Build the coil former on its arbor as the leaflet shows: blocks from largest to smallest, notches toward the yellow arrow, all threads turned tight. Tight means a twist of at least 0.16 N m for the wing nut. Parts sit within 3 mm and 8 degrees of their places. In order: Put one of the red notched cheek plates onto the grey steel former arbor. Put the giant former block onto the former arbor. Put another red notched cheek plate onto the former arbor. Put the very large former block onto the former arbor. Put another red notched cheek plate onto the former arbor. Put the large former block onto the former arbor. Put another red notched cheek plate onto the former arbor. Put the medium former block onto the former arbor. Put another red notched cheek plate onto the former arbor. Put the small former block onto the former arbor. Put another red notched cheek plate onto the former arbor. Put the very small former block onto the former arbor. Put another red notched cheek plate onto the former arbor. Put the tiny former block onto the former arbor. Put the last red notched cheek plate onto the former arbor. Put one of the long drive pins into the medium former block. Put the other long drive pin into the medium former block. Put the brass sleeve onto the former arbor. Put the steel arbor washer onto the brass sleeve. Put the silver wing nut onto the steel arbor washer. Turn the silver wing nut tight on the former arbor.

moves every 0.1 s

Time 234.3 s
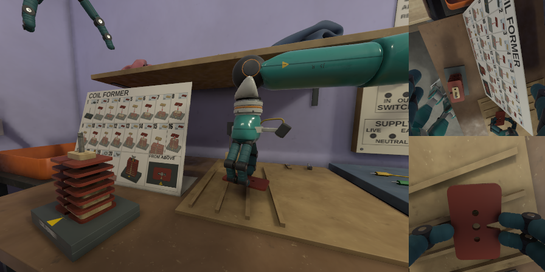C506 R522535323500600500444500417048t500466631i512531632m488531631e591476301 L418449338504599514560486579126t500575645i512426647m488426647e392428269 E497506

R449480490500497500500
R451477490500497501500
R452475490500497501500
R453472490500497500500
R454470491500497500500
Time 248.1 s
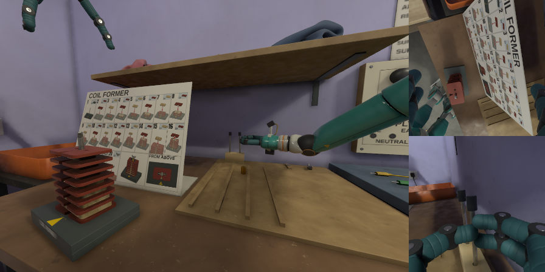C506 R538522393419502559559500581000t500493628i512503630m488503629e599482297 L418449338504599514559486579126t500575645i512426647m488426647e392428269 E497506

Rm500499500
Rt500502500
Rm500499500
Rt500500499i500500499m500501500
Rt500494501i500507501m500507501
Rt500488501i500513501m500513501
Rt500487502i500515501m500515501
hold
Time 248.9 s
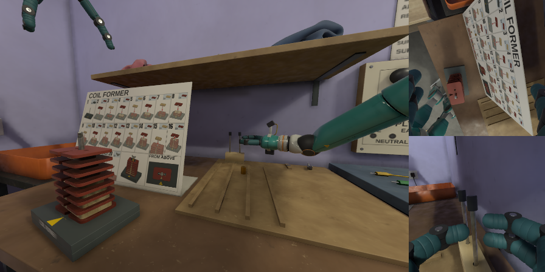C506 R538522393419502559559500581017t500482630i512516631m488516631e599482297 L418449338504599514559486579126t500575645i512426647m488426647e392428269 E497506

Ri500506500
Rt500498500
Rt500499499
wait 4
R500493500
R499486500
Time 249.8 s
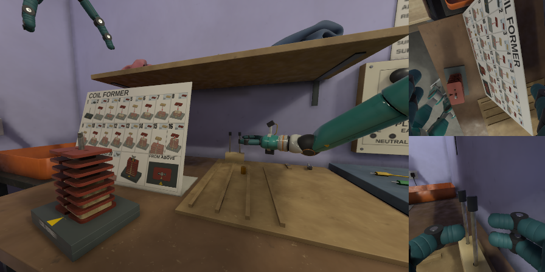C506 R538522393419502559559500581024t500479629i512520631m488520631e599481297 L418449338504599514559486579126t500575645i512426647m488426647e392428269 E497506

R498480499
R497477499
R498475499
R498475499
R499479500
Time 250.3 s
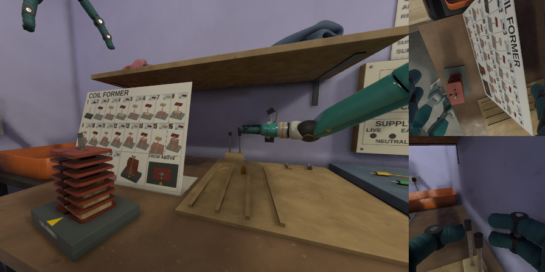C506 R537509393419502559559500581024t500479629i512520631m488520631e603473295 L418449338504599514559486579126t500575645i512426647m488426647e392428269 E497506

R498484500
R499491500
hold
hold
R501508501
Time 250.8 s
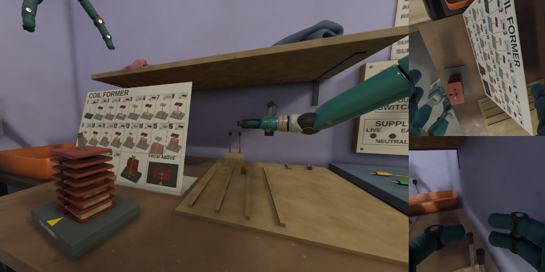C506 R537504393419502559559500581024t500479629i512520631m488520631e603470294 L418449338504599514559486579126t500575645i512426647m488426647e392428269 E497506

R501517501e494508505
R501524502
R502526503
R502526502
R501522501
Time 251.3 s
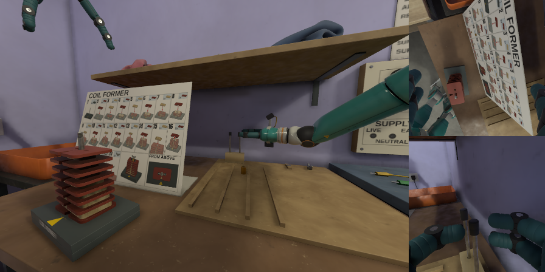C506 R537515394419502559559500581024t500479629i512520631m488520631e600477297 L418449338504599514559486579126t500575645i512426647m488426647e392428269 E497506

R500517500
R500513500
R500507500
R500503500
hold
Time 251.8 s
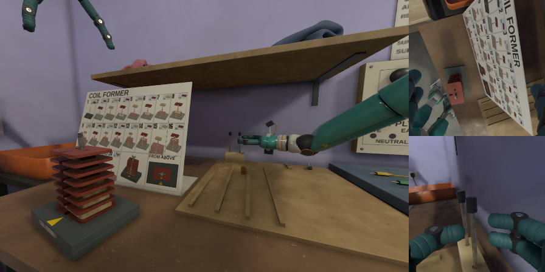C506 R537522394419502559559500581024t500479629i512520631m488520631e598482297 L418449338504599514559486579126t500575645i512426647m488426647e392428269 E497506

Rt500505500i500496500m500495500
Ri500495500
Rt500505500i500495500m500495500
Ri500495500m500495500
Rt500502501i500495500m500495500
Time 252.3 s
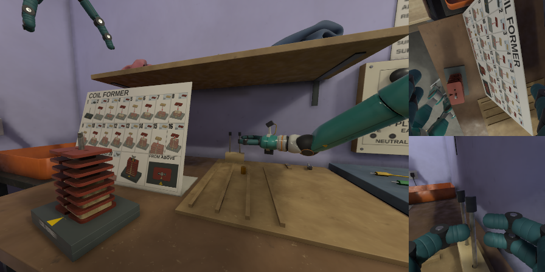C506 R537522394419502559559500581012t500484629i512514631m488514631e598482297 L418449338504599514559486579126t500575645i512426647m488426647e392428269 E497506

Rt500503500i500495500m500495500
Rt500504500i500495500m500495500
Rt500504500i500495500m500495500
Rt500499500i500495500m500494500
Rt500500499i500500499m500499499
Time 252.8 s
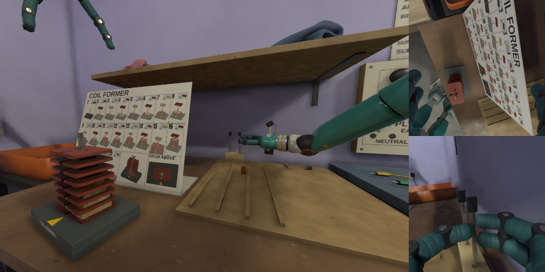C506 R538522394419502559559500581002t500487630i512507631m488506631e598482297 L418449338504599514559486579126t500575645i512426647m488426647e392428269 E497506

Rt500502498i500500499m500499498
Rt500505498i500498499m500498498
hold
hold
hold
